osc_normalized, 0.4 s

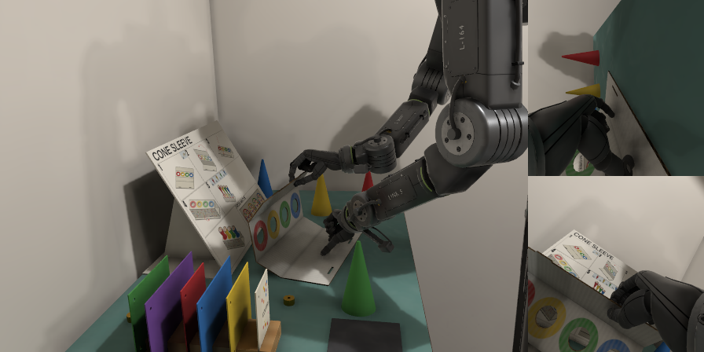R 421 -16 148, 65 24 -72, 74 1 67, 0, tips 12 34 103, 19 46 103, 5 44 104, -9 36 47, -19 35 42. L 336 18 10, 69 7 -72, -10 99 -1, 43, tips 11 -1 99, 13 -78 100, 5 -36 62, -8 -34 55, -18 -33 50. Base. Camera 45 951 440, 41 -87 -26, -91 -41 -5

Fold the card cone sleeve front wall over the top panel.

[-0.392, -0.002, 0.046, 0.004, -0.259, 0.004, 1.00, 0.007, 0.008, -0.004, 0.000, 0.000, 0.000, 0.000, 0.000, 0.000, 0.000, 0.000, 0.000, 0.000, 0.000, 0.000, 0.000, 0.000, 0.000, -0.010, -0.008, -0.001, 0.30, 0.009, -0.005, 0.001, 0.000, 0.000, 0.000, 0.000, 0.000, 0.000, 0.000, 0.000, 0.000, 0.000, 0.000, 0.000, 0.000, 0.000, 0.000]
